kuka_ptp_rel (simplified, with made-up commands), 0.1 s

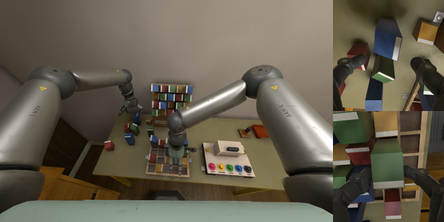R joints 95 12 -120 119 -64 -9 18, 357 -49 127, 0 -3 -100, -100 7 0, 34, tips 0 -27 144, 23 86 142, 0 24 146, -23 80 144. L joints 96 20 -127 62 -61 22 -134, 656 235 149, -1 -1 -100, 3 -100 1, 61, tips 0 40 144, 23 -103 129, 0 -38 146, -23 -102 129. Torso joints 848. Base. Camera 136 2 768, 66 0 -75, 1 -100 0

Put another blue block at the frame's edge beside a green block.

R: PTP_REL {A1 -0.38, A2 -0.03, A3 -0.23, A4 -0.37, A5 0.19, A6 -0.30, A7 -0.33}
R: GRIP(19.2)
L: PTP_REL {A1 -0.54, A2 -0.69, A3 -0.62, A4 -1.66, A5 0.33, A6 0.98, A7 -1.34}
L: GRIP(61.4)
